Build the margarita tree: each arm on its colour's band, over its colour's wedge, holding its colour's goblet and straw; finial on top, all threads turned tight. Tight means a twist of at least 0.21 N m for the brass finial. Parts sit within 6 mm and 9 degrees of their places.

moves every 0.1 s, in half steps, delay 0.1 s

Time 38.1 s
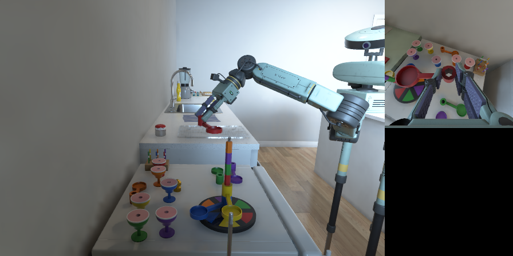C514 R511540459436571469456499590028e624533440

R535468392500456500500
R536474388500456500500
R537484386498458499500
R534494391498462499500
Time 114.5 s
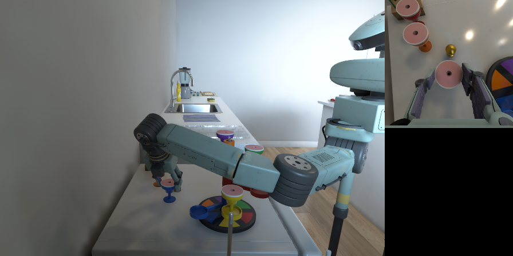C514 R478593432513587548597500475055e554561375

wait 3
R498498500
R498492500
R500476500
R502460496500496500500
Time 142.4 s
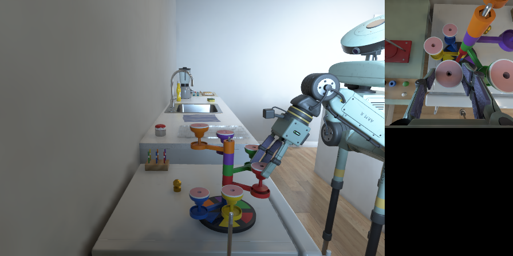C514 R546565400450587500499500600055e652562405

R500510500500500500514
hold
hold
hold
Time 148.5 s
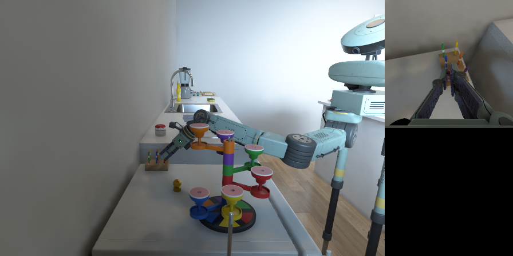C514 R468593495431571517525500597005e586566437

hold
hold
hold
hold
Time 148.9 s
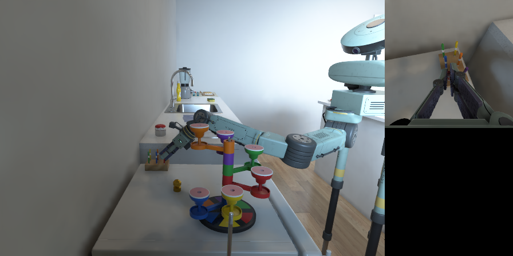C514 R468593495431571517525500597004e586566437

hold
R500498500
R500494500
R500484500
R500474500
R500462500
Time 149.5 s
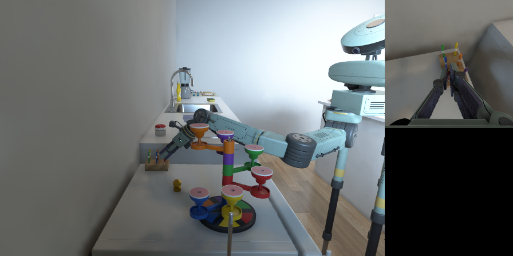C514 R468590495431571517525500597004e585565437

R503454499
R510446495
R521444489
R544440478
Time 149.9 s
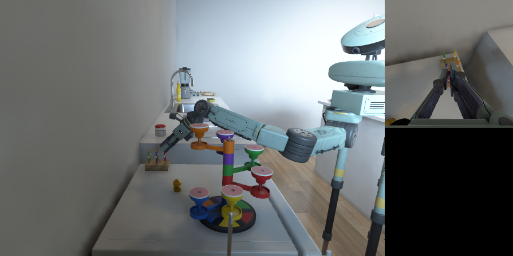C514 R469580494431571517525500597004e586559437

R566438467501498498500
R582436458e558480447
R592436453501498498500e563482446
R595438452501496498500
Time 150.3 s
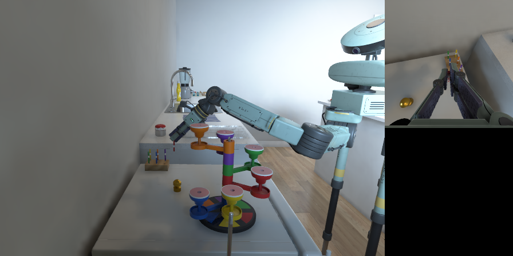C514 R484567486431570517524500597004e598554426

R597436451
R597436453500498500500
R595438450500498500500
R595438446499496497500
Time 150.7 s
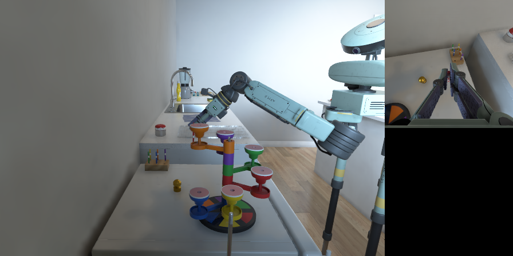C514 R505553476430570515521500598004e614550416

R592440440499494497500
R584446429501492498500
R577450418501488498500
R572456409501486498500
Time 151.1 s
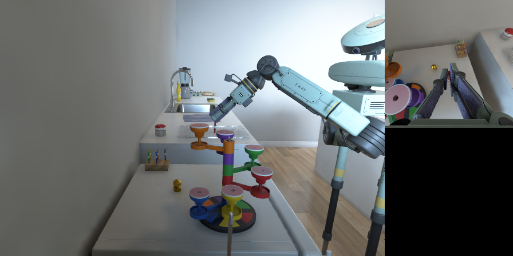C514 R524541462430570511516500599004e630546410

R568460404500486500500
R561468399500486500500
R554478394501486498500
R540500391501488498500e549528488
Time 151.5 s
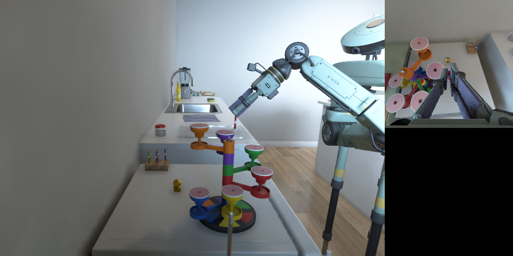C514 R538533441429570504506500600004e645547407

R528522389500492500500
R520538384498494499500
R515544386
R510546397
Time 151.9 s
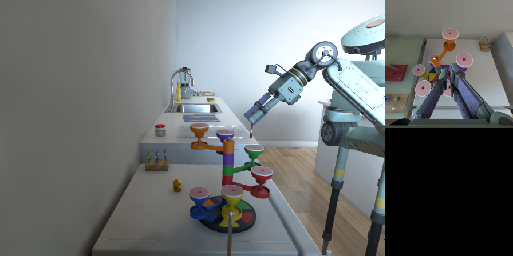C514 R544538417429571501501500600004e653557405

R509544414500496500500
R505538440
R504528467
R500516487
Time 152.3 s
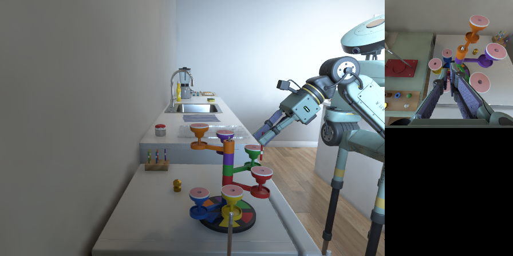C514 R546547401429571500499499600004e657563405

R500508496
R500504500
hold
hold
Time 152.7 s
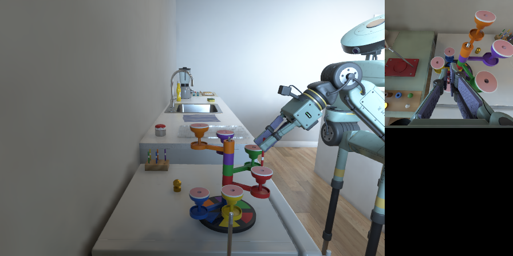C514 R546548400429571499499500600004e657564405

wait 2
R500502500
R500504500502500501500
R503510499504500501500
R503516499504500501500
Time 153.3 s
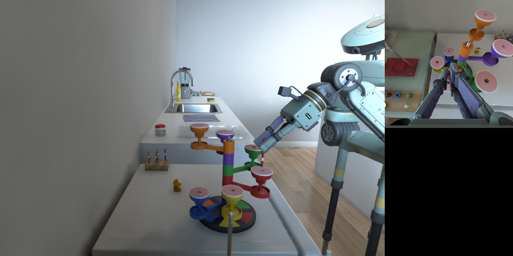C514 R546549400429571500499499600004e657565405

R503520499
R500522500
R500524500
R500524500
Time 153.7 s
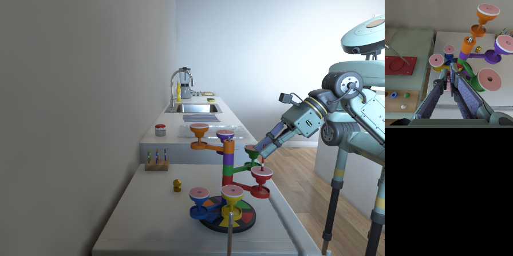C514 R546554400429570501499498600004e659569405

R500518500
R500512500502500501511
hold
R500502500500500500500
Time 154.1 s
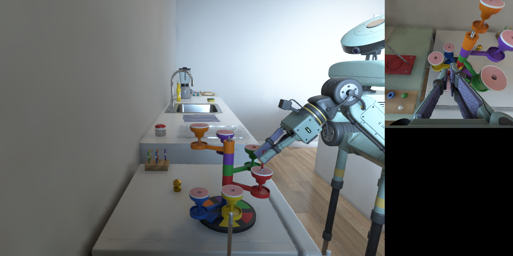C514 R546557400429570501499497600010e659571405

hold
hold
hold
hold
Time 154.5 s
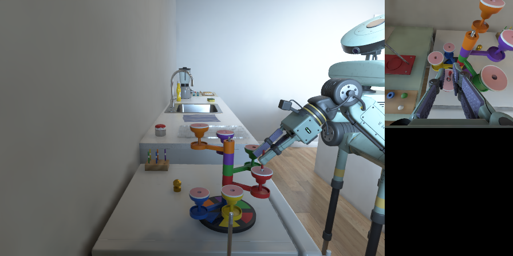C514 R546557400429570501499497600017e659571405

hold
hold
hold
hold
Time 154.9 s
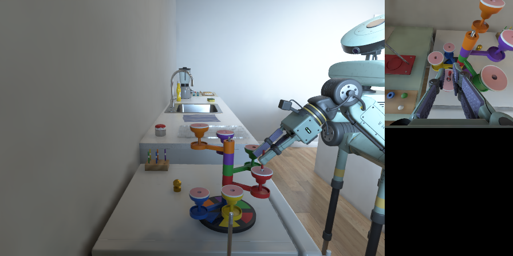C514 R546557400429570501499497600017e659571405

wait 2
R502498501
R506494500
R515482499
R523468500500502500500
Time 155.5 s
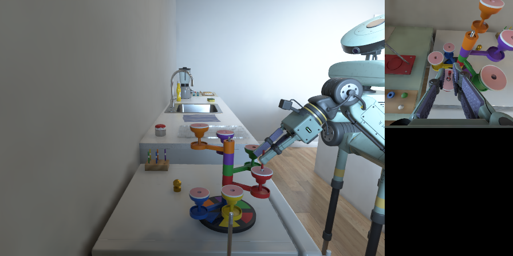C514 R547556400429570501499497600017e660570405

R524450505500504500500
R511438510500506500500
R483440530498510499500
R454450549498510499500
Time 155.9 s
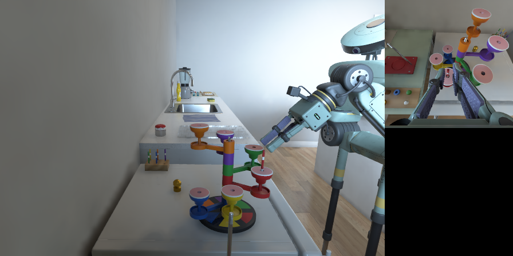C514 R551547401429570503501497600017e660565405

R434468569498508499500
R423482582500506500500
R418490589500504500500
R417492593e422478514
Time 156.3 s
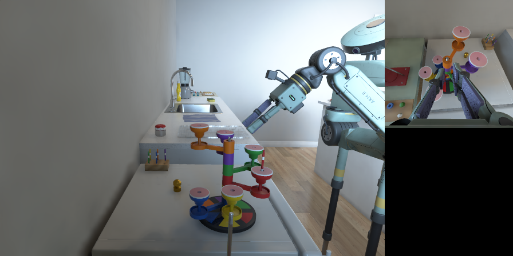C514 R535538417430571507508498600017e644554406

R417492591499504502500e423476518
R418494589e425470523
R420492590500504500500e423470529
R417492593500504500500
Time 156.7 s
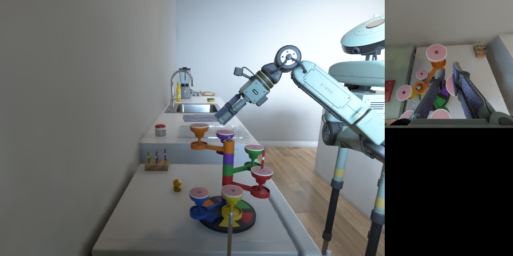C514 R520537434430571508510499599017e631549410

R417492593499504502500
R417492593499504502500
R417492591499504502500
R417492591499504502500
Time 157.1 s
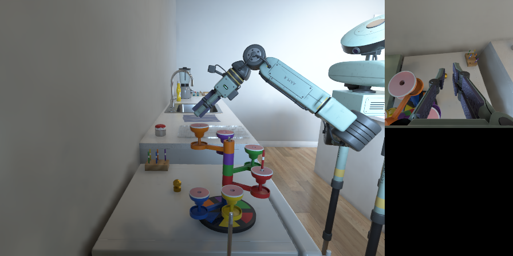C514 R499535457430571511514499599017e609541422

R419496587499504502500
R422506584
R427530577499504502500
R434556563499506502500
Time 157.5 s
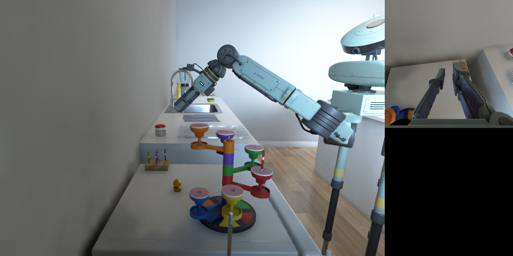C514 R482535476431571512516499599017e594538435

R441582549499506502500
R444598543499506502500
R446606542500506500500
R449608539500506500500
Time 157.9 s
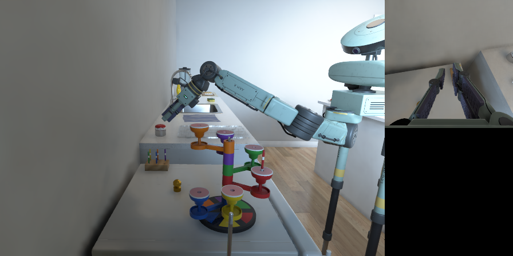C514 R470553487431571515521500598017e585547441

R455602535499506502500
R462590527
R474572518500502500500
R486552508
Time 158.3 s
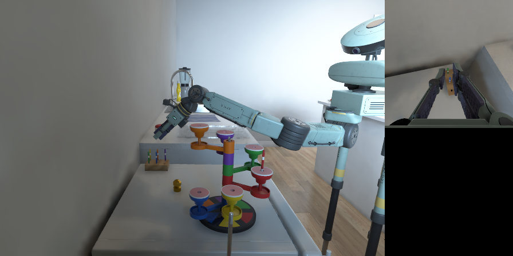C514 R461573494431571517524500597017e580556446

R495526502
R500512500
hold
hold
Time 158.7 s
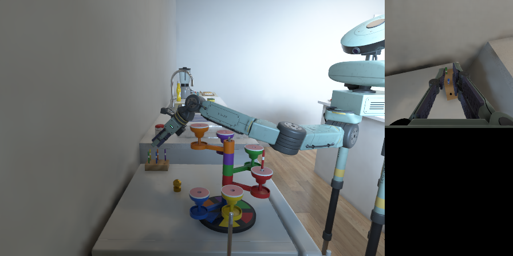C514 R459578495431571517524500597017e580558446

hold
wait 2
R498508499e497514501
R498518499e501520498
R498538499e505522493
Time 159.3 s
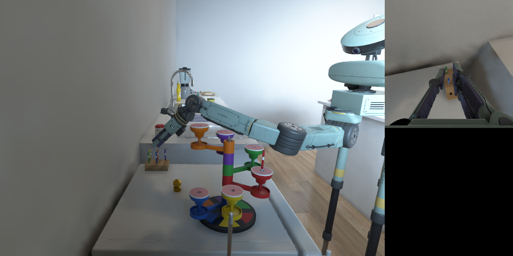C514 R459579495431571517524500597017e580560446

R499552497500502500500
R500554500
R500548500
R500530500
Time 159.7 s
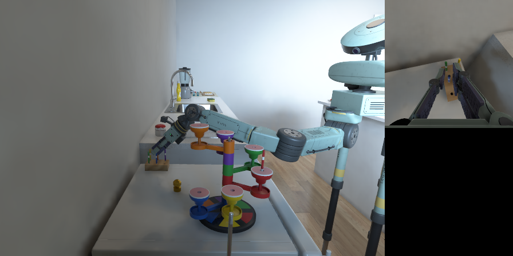C514 R459589495432571518525500597017e580564444

R501516498
R501506498
R500502500
R500500500500500500483
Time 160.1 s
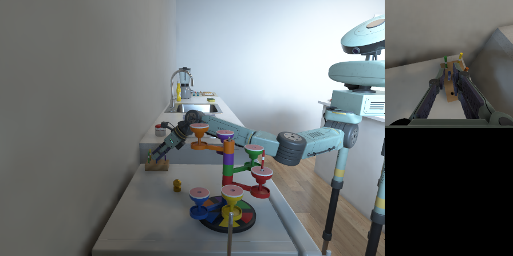C514 R459593495432571518525500597017e581567444

hold
R500500500
hold
hold
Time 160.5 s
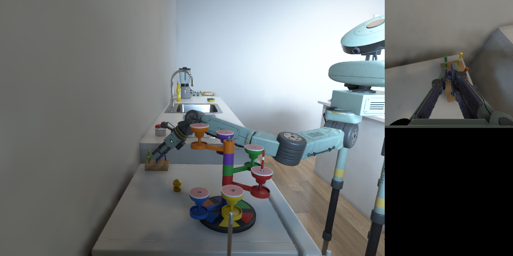C514 R459593495432571518525500597005e581567444

hold
hold
hold
hold
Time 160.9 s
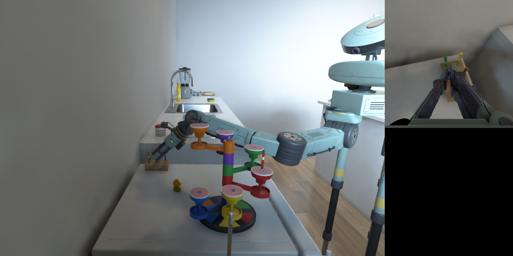C514 R459593495432571518525500597004e581567444

hold
R500498500
R500494500
R500484500
R500474500
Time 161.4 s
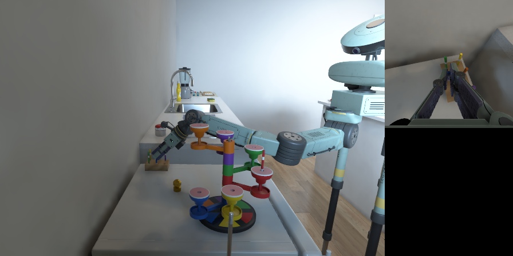C514 R459591495432571518525500597004e581566444

R500462500
R501452498
R501442492
R503440480
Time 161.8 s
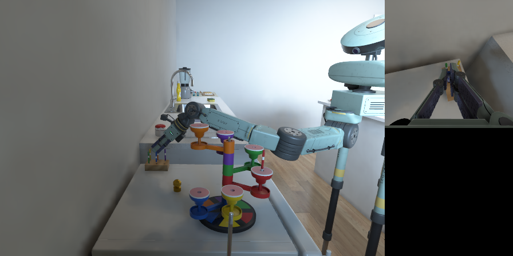C514 R459582494432571518525500597004e580561445

R505434457500504500500
R508428433500506500500
R510424414500508500500
R513424407500508500500
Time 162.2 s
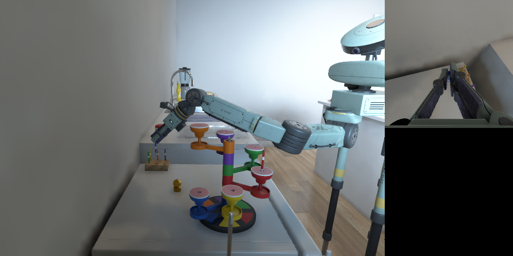C514 R461566481432571521529500596004e583554442

R518428406500508500500
R524434400500506500500
R533444399500504500500
R541450396500504500500
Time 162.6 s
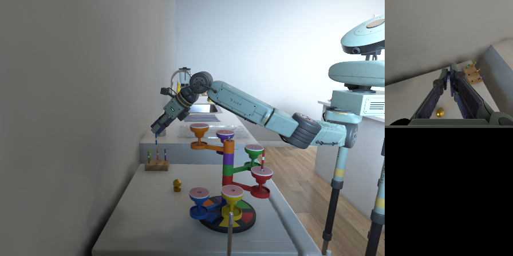C514 R466552460433571524534500594004e588548437

R546456393500504500500
R550458395500504500500
R550458393500504500500
R549458397500504500500
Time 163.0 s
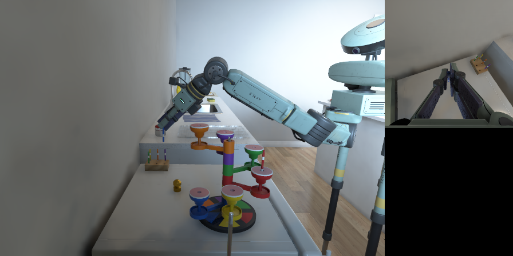C514 R477543437434570526537500593004e595544431

R550462395498504499500
R550474399498504499500
R549504414500506500500
R552534423500508500500
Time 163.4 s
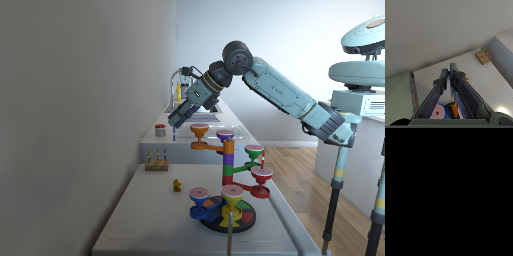C514 R486537418435570528540500592004e598539430

R554566435500508500500
R553586449501510498500
R550594457501510498500
R543586465501508498500
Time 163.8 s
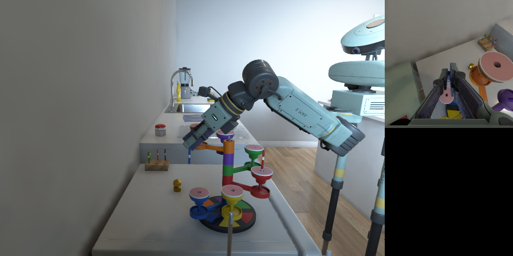C514 R498552405437571532546500589004e608549420

R530568477500506500500
R516546487500504500500e515538488
R507524494
R501512498
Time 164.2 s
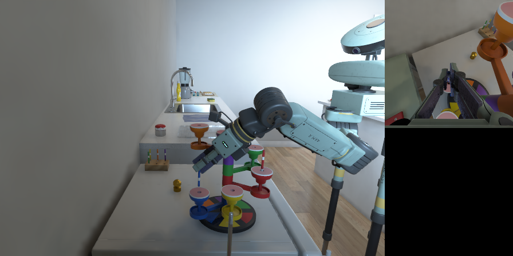C514 R503564400438570535549500587004e615560414

hold
hold
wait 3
R500502500501500498500
R500506500
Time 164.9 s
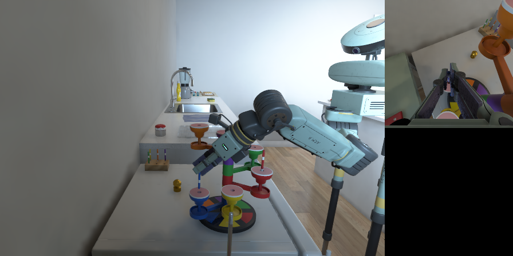C514 R503565400438571535549500587004e615561414

R499510502501500496500
R500514500500500494500
R500518500
R500522500
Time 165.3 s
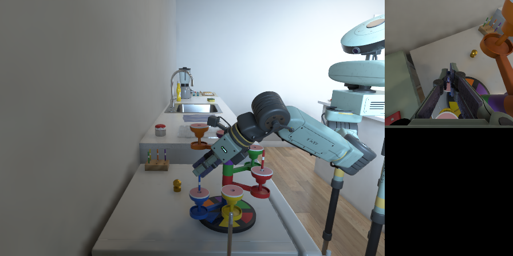C514 R503568400441573535549498587004e613561415

R501526498
R500526500
R500520500
R500510500500500500511
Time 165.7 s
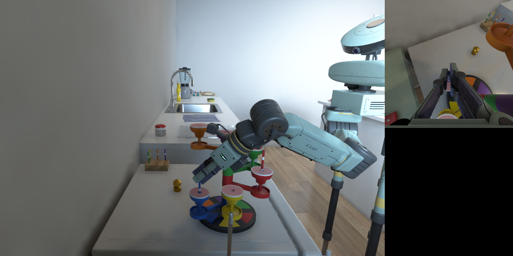C514 R503573400441573535549498587004e615564414

R500504500
hold
hold
hold
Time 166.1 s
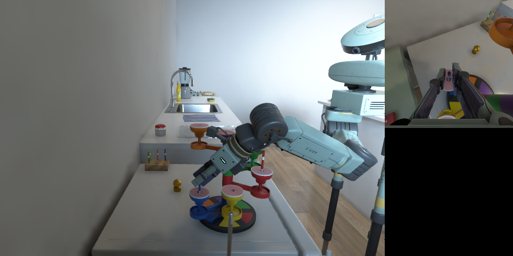C514 R503574400441573535549498587017e615565414

hold
hold
hold
hold
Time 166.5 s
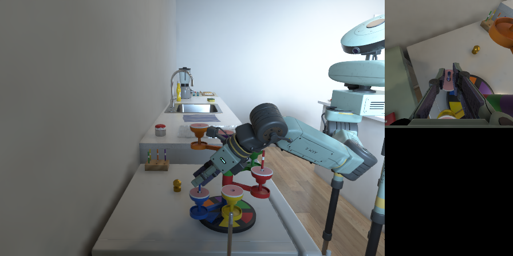C514 R503574400441573535549498587017e615565414

hold
hold
hold
hold
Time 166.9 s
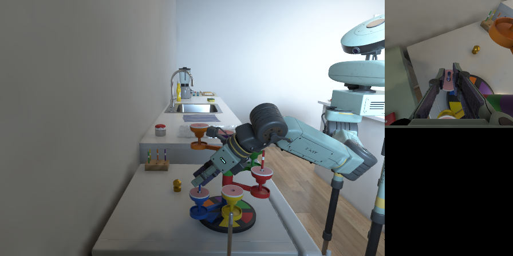C514 R503574400441573535549498587017e615565414

R501498498
R505494498
R513482494
R519468490
